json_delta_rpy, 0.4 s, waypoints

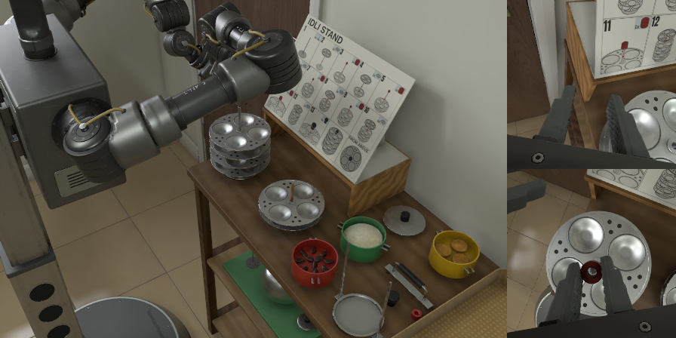R 521 -5 1106, 31 24 -92, 61 -79 0, 21. L 583 118 1073, 70 -31 -64, -40 -92 0, 34. Base. Camera -102 -1129 1962, 39 65 -65, 86 -51 0

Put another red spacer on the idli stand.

{"right": {"position": {"x": -1.9, "y": -0.3, "z": -34.7}, "grip": 0.00}, "left": {"position": {"x": -0.1, "y": 0.1, "z": 0.0}}, "base": {"forward": 0.2, "left": 0.0, "turn_left": 0.0}}
